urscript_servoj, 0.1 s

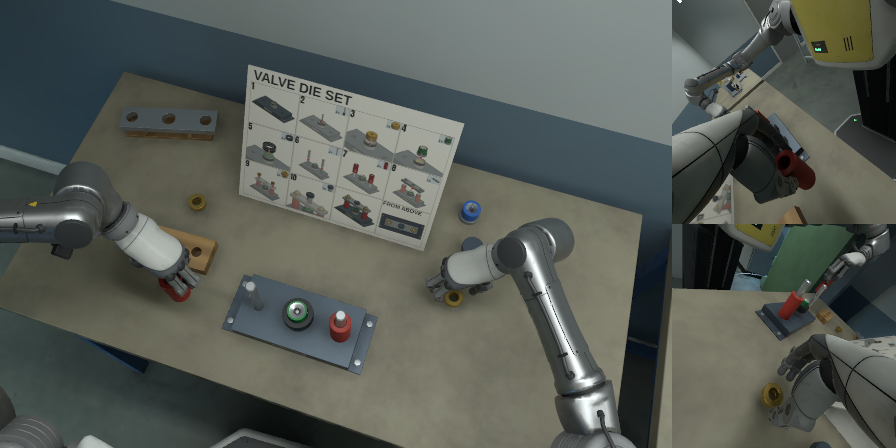R joints 50 68 -36 98 117 -90 -68, 576 -333 56, 0 0 -100, -29 96 0, 48, tips 13 19 134, 26 83 136, 6 83 136, -11 44 71. L joints 110 84 -96 134 139 -50 -48, 429 175 167, -1 1 -100, 21 98 0, 32, tips 15 -27 134, 26 -75 136, 7 -75 135, -11 -46 60. Torso joints 667. Base. Camera 174 -203 1157, 40 11 -91, 26 -97 -1
servoj([0.8761, 1.1898, -0.6297, 1.7036, 2.0461, -1.5640, -1.1862]) # right
rq_move(138) # right
set_thumb([0.013, 0.019, 0.134]) # right
set_index([0.026, 0.083, 0.136]) # right
set_middle([0.006, 0.083, 0.136]) # right
set_ring([-0.011, 0.044, 0.071]) # right
servoj([1.9263, 1.4630, -1.6686, 2.3418, 2.4203, -0.8723, -0.8293]) # left
rq_move(177) # left
set_thumb([0.015, -0.027, 0.134]) # left
set_index([0.026, -0.075, 0.136]) # left
set_middle([0.007, -0.075, 0.135]) # left
set_ring([-0.011, -0.046, 0.060]) # left
set_torso([0.667])
set_base([0.000, 0.000, 0.0000])

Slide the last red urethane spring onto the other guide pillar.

servoj([0.8766, 1.1911, -0.6285, 1.7043, 2.0480, -1.5646, -1.1858]) # right
set_ring([-0.011, 0.044, 0.070]) # right
servoj([2.0163, 1.3795, -1.6702, 2.3403, 2.3804, -0.7788, -0.6010]) # left
rq_move(212) # left
set_thumb([0.017, -0.048, 0.128]) # left
set_index([0.025, -0.063, 0.133]) # left
set_middle([0.006, -0.066, 0.132]) # left
set_base([0.000, 0.000, -0.0002])
